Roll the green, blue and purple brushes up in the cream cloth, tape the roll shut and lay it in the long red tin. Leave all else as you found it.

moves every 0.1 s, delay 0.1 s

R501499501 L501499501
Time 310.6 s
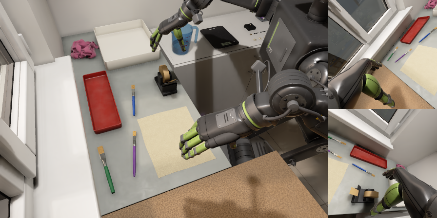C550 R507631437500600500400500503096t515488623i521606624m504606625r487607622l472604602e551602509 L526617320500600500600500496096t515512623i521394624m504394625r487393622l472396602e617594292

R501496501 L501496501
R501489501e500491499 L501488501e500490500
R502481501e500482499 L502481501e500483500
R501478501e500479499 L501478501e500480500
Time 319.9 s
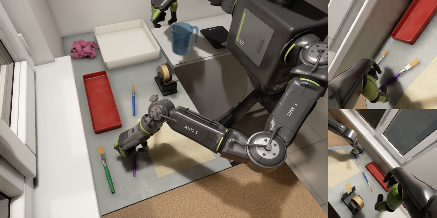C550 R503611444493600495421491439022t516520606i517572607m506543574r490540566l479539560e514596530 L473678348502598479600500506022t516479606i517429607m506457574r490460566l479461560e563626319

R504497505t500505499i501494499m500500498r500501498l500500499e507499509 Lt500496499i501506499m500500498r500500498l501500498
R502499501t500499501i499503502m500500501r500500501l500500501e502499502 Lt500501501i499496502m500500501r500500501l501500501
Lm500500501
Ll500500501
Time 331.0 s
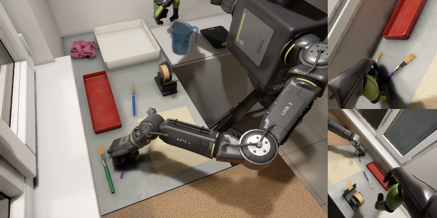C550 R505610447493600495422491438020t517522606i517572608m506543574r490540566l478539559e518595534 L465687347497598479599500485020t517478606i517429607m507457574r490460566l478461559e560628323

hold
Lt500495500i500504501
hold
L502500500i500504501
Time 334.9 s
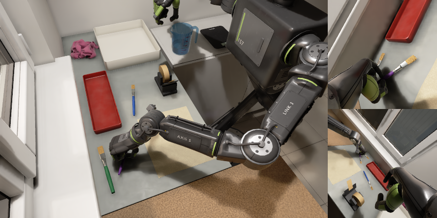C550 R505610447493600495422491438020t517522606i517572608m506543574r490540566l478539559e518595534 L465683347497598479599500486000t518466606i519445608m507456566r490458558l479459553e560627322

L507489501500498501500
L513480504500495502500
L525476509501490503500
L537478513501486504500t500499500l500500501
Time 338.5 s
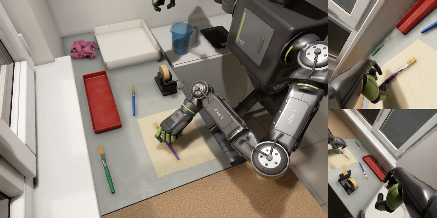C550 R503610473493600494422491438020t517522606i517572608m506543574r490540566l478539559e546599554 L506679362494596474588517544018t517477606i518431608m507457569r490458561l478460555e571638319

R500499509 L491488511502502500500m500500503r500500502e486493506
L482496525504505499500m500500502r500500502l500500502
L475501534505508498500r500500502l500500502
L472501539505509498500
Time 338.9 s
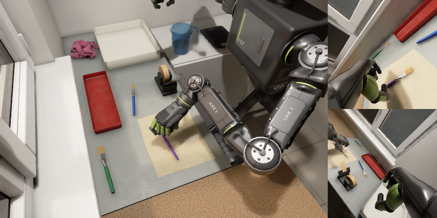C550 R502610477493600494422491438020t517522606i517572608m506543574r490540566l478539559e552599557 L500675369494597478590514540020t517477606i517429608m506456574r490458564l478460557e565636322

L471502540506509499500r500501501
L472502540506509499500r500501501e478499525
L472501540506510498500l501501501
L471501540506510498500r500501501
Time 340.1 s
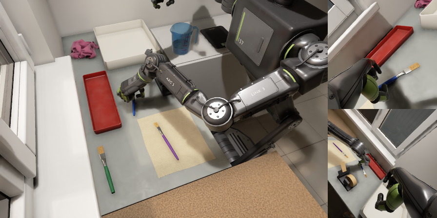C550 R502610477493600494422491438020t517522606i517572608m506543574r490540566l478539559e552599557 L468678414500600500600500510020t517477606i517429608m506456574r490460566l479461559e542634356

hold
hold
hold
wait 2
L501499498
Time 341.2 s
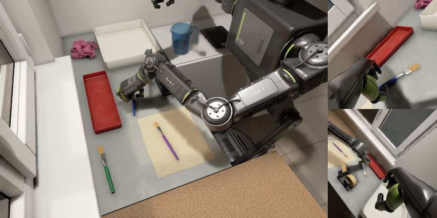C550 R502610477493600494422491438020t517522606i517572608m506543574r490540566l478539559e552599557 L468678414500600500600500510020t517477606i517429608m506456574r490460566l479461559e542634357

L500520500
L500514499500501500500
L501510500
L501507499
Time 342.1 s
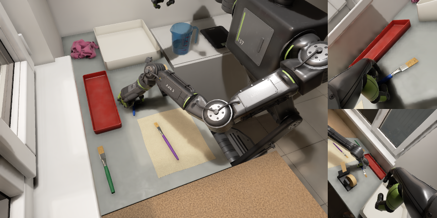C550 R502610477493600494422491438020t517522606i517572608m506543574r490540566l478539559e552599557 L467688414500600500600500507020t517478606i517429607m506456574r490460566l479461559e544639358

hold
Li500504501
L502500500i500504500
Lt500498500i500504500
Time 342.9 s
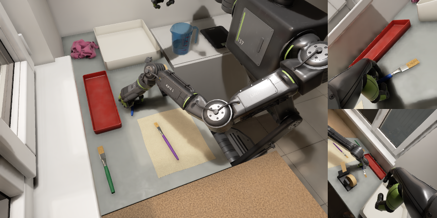C550 R502610477493600494422491438020t517522606i517572608m506543574r490540566l478539559e552599557 L467688414500600500600500507013t517475606i518437607m506456574r490460566l479461559e543638358

Li501505500
Li501505500
Li501505500
Li500504500
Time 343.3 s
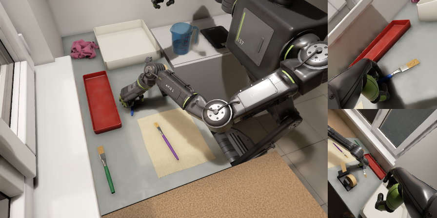C550 R502610477493600494422491438020t517522606i517572608m506543574r490540566l478539559e552599557 L467688414500600500600500507011t517476606i519442607m506456574r490460566l479461559e543638358

Li500504500
Li500504500
Li500504500
Lt500498500i500501500
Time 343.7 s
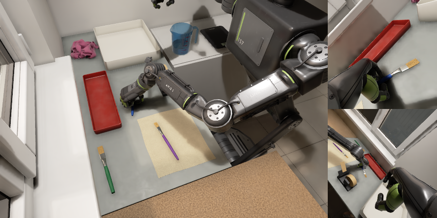C550 R502610477493600494422491438020t517522606i517572608m506543574r490540566l478539559e552599557 L467688414500600500600500507009t517476606i519446607m506456574r490460566l479461559e543638358

Lt500495499i500502499m500500498r500500498l500500499
Lt501492498i501504497m500500497r500500497l501500497
Li501505498m500500497
Lt501495498i501505498m500500497r500500497
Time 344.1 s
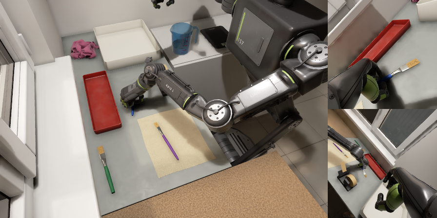C550 R502610477493600494422491438020t517522606i517572608m506543574r490540566l478539559e552599557 L467688414500600500600500507003t517470606i519448606m506456572r490460564l479461557e543639358

Lm500500497r500500497l501500498
Li501506498m500500497l500500498
L501500499t500497499m500500497r500500497l500500498
Lm500500497l500500498
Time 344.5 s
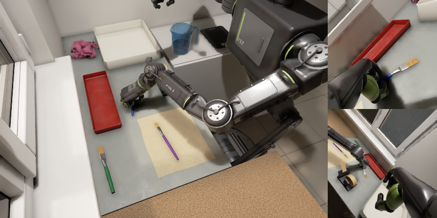C550 R502610477493600494422491438020t517522606i517572608m506543574r490540566l478539559e552599557 L467688414500600500600500507002t518469606i520447607m506456568r490460561l479461555e543639358

Lm500500497r500499497l500499498
hold
Lm500499497r500499498l500499498
hold
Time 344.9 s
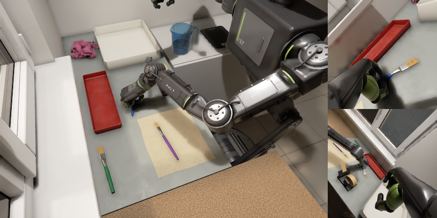C550 R502610477493600494422491438020t517522606i517572608m506543574r490540566l478539559e552599557 L467687414500600500600500507002t518469607i520447608m506456565r490459558l479460553e544638358

hold
L501499499r500499499l500499499
L501498499
L501495499
L501492500i501507496r499499499
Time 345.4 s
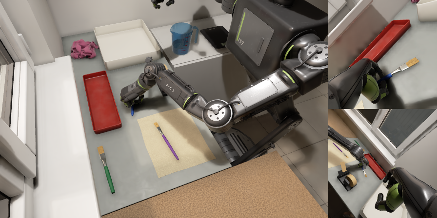C550 R502610477493600494422491438020t517522606i517572608m506543574r490540566l478539559e552599557 L467687414500600500600500507003t518469607i520447608m506455563r490459557l478459551e543638358

L501489500
L501488500
L501491499
L501495499
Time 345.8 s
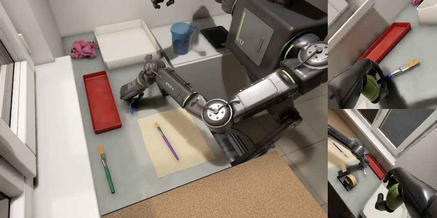C550 R502610477493600494422491438020t517522606i517572608m506543574r490540566l478539559e552599557 L467684414500600500600500507003t518469607i520447608m506455563r490458556l478458551e543637358

hold
hold
hold
L497494507500502500500t500499499i500504498
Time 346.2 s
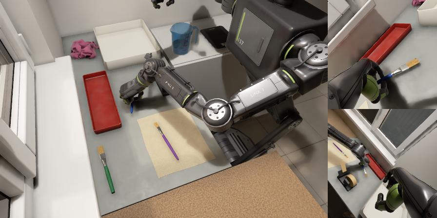C550 R502610477493600494422491438020t517522606i517572608m506543574r490540566l478539559e552599557 L467683414500600500600500507003t518469607i520447608m506455563r490458556l478458551e543637357

L494488514500505500500t501500500i500501500e492489511
L493487516500505500500t500502500i500498500e490483511
L494490513500504500500t500504500i500496500e491483509
L497493507t498510499i499485499m500501503r500501502l500501501e495489505
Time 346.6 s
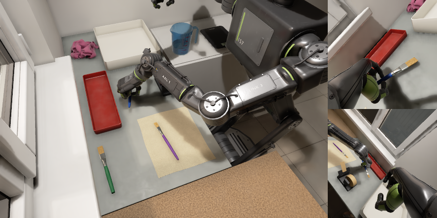C550 R502610477493600494422491438020t517522606i517572608m506543574r490540566l478539559e552599557 L464679420500600499600500501005t518470607i520445609m506455563r490458556l478458551e540633361

Lt497514499i498481498m500501507r501503503l501503503
Lt499507499i498487499m500502507r500501506l501502505
Lt500499500i498495500m500500506r500501504
L502499500m500500505r500500503
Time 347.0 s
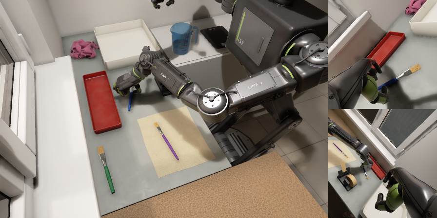C550 R502610477493600494422491438020t517522606i517572608m506543574r490540566l478539559e552599557 L463678421500600500600500500024t516481606i518428607m506457569r490460560l479461554e539630362

Lr500500502l500499503
Lr500500502
L503499499500501501500m500500501r500500502
L506499498500504501500r500500502l500500501
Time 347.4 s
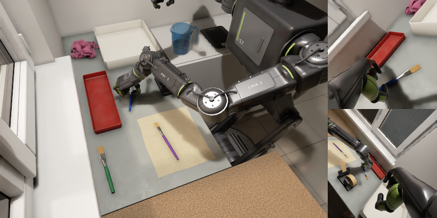C550 R502610477493600494422491438020t517522606i517572608m506543574r490540566l478539559e552599557 L464678421500600500600500500020t517478607i517428608m506457574r490460563l478460558e539630362

L507499497500504500500r500500502
Lr500500502l500501501
hold
hold
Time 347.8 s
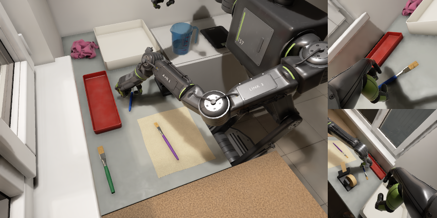C550 R502610477493600494422491438020t517522606i517572608m506543574r490540566l478539559e552599557 L465678420500600500600500496020t517477607i517428608m506457574r490460566l478460559e540630359

Ll501500501
L502500499
L502508500
L502517500
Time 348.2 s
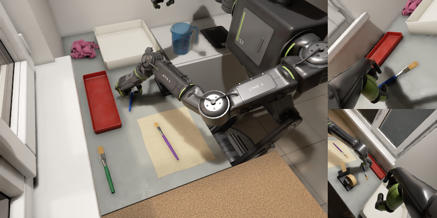C550 R502610477493600494422491438020t517522606i517572608m506543574r490540566l478539559e552599557 L465679420500600500600500496020t517477607i517428608m506457574r490460566l479461560e540631359

L502518500
L502515500
L502511500e500502502
L501507500e499498501
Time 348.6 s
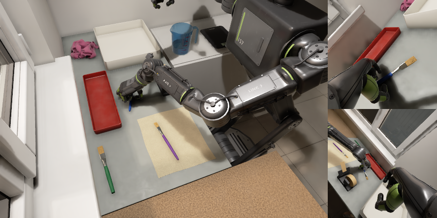C550 R502610477493600494422491438020t517522606i517572608m506543574r490540566l478539559e552599557 L466687421500600500600500496020t517477607i517428608m506457574r490460566l479461560e541634361

L501503499501499501500e499497499
Le499499501
hold
hold
L501500499t501496500i500504500
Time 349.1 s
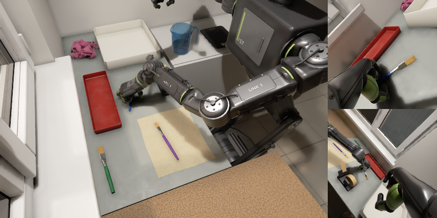C550 R502610477493600494422491438020t517522606i517572608m506543574r490540566l478539559e552599557 L466687421499600500600501497020t516477606i517429607m506457574r490460566l479461560e540633360

Li500505500
Lt501496500
Lt500497500i500504500
Li500504500
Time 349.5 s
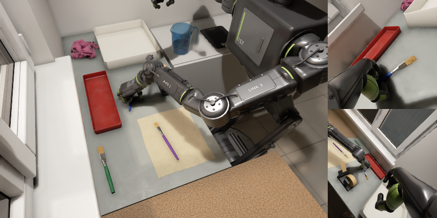C550 R502610477493600494422491438020t517522606i517572608m506543574r490540566l478539559e552599557 L465688421499600500600501497014t517474606i517433607m506457574r490460566l479461560e540633360

Lt500498500i500504500
Lt500497500i500504500
Lt501497500i501504500
Lt500496500i500504500
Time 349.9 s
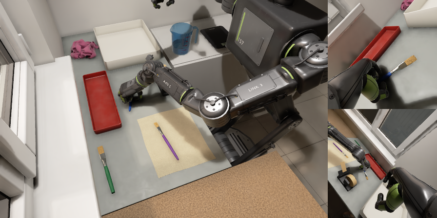C550 R502610477493600494422491438020t517522606i517572608m506543574r490540566l478539559e552599557 L466688421499600500600501497009t517471606i518438607m506457574r490460566l479461560e540633360

L502499500i500504500
Lt500497501i500504501
Lt500497500i500504500
L501498499t500499500i500504500
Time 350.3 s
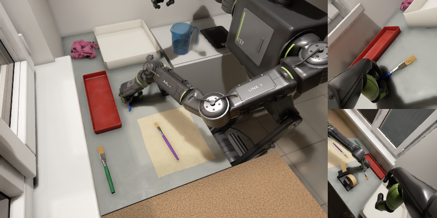C550 R502610477493600494422491438020t517522606i517572608m506543574r490540566l478539559e552599557 L466687421499600500600501497003t517467607i518442608m506457574r490460566l479461560e540633360

L501496499i500501499
L501493499t501498498i501503498m500500499r500500498l500500499
L501490499t501495497i501504497m500500497r500500497l500500497
L501489499t501495497i501505497
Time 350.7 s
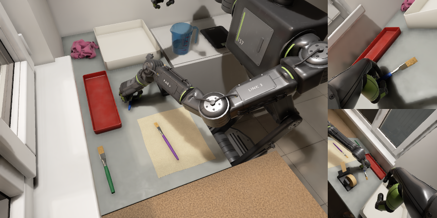C550 R502610477493600494422491438020t517522606i517572608m506543574r490540566l478539559e552599557 L466686421499600500600501497002t517466606i519443607m506457573r490460565l479461559e540633360

L501489499t501495498i501506498m500500497r500500497l501500497
L501492500m500500497r500500497l501499498
Lt500495498m500500497l501499498
Lm500500497r500500497l500500498
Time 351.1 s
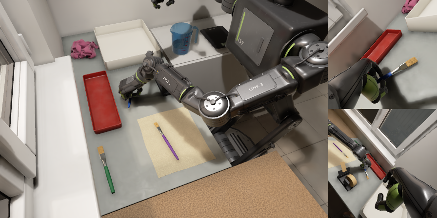C550 R502610477493600494422491438020t517522606i517572608m506543574r490540566l478539559e552599557 L466683421499600500600501497001t518466606i519444608m506457569r490460562l479460556e540631359

hold
L502497498i501506497m500500497r500499497l500500498
L506489493500499500500
L512481486500497501500t501495498m500500497r500499498l500499498
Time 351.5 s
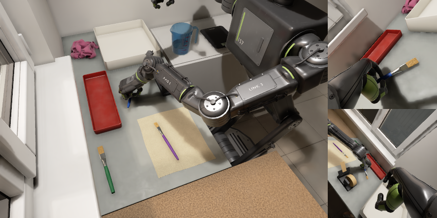C550 R502610477493600494422491438020t517522606i517572608m506543574r490540566l478539559e552599557 L466682420500600500600500497000t517466606i519444608m506457566r490460559l479460553e540631359

L521479475500495502500
L529482464500493503500m500499498r499499499
L534486458500492504500e519499458
L536489456500491503500m500499499r500499499l500499499e523498457
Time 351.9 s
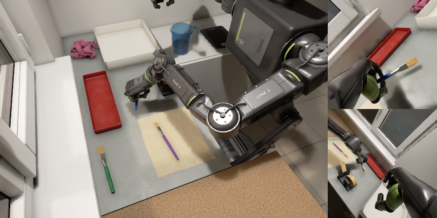C550 R502610477493600494422491438020t517522606i517572608m506543574r490540566l478539559e552599557 L475674408496600500600504506001t518466606i519444608m506456563r490459557l478459552e544630347

L535493456499491503500e526501461
L535497457499491503500e529503464
L536501457499491503500r499498499e532503466
L536504456499490503500e535503467
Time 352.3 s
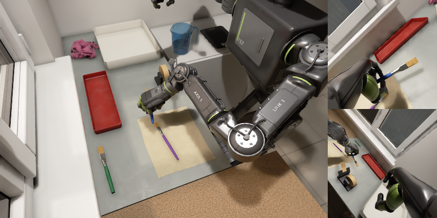C550 R502610477493600494422491438020t517522606i517572608m506543574r490540566l478539559e552599557 L490672390490599499598510519001t518466606i519444608m506455563r490458556l478458551e555631329

L535509456499491503500e538503470
L533512458499491503500e539503473
L530514463499492503500e537503478
L526516469499493502500e533503483
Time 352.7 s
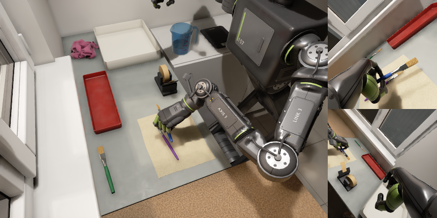C550 R502610477493600494422491438020t517522606i517572608m506543574r490540566l478539559e552599557 L504676371485599496594515532001t518466606i519444608m506455563r489457556l478458551e572632315

L516517481499496501500
L507517492
L502515498
L501511499
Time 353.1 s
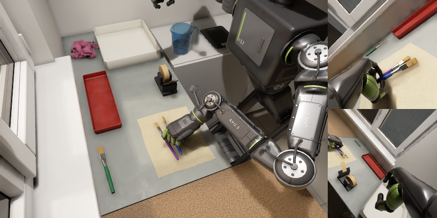C550 R502610477493600494422491438020t517522606i517572608m506543574r490540566l478539559e552599557 L510684364484599494592517536001t518466606i519444608m506455563r489457556l478458551e582634311

L501505500
L501501500
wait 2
L502498500t500498499i500503498
L503496500t501500500i500501500
